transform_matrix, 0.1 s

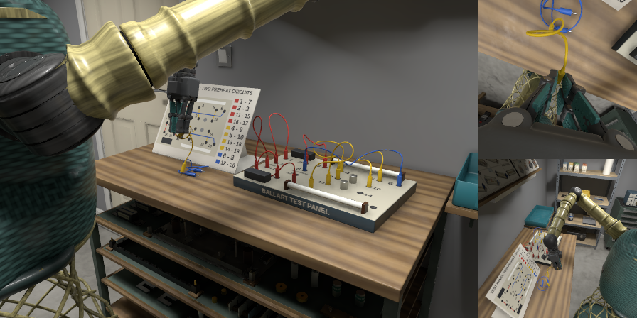R 498 54 183, -25 -6 -97, 25 -97 0, 11. Base. Camera -115 -818 441, 66 67 -33, 71 -71 -2
matrix: 0.935 0.251 -0.250 0.498 0.242 -0.968 -0.064 0.054 -0.258 -0.001 -0.966 0.183; gripper: 0.011
base: 0.000 0.000 0.000

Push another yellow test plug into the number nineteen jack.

matrix: 0.935 0.251 -0.249 0.498 0.243 -0.968 -0.063 0.053 -0.257 -0.002 -0.966 0.183; gripper: 0.000
base: 0.000 0.000 -0.053
